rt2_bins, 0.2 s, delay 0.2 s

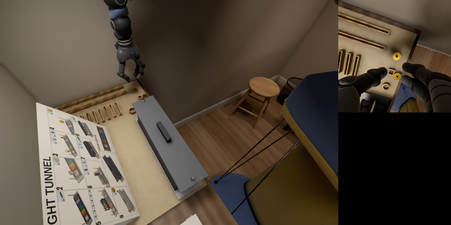R 648 -589 134, -1 1 -100, -80 -60 0, 31, tips 0 -27 176, 15 26 178, -15 26 178. Base. Camera 549 94 663, -9 -62 -78, -99 13 1

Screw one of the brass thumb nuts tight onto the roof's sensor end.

0 129 126 106 128 128 128 204 128 128 128 128 128 128 128 128 128 128 128 128
